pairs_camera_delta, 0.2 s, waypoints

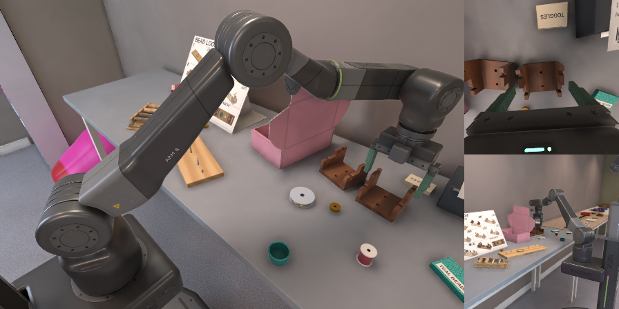R 393 61 619, 3 80 59, 62 45 -64, 110. Base. Camera 514, -3 -80 -59

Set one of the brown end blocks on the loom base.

position x=+1 y=+28 z=+21
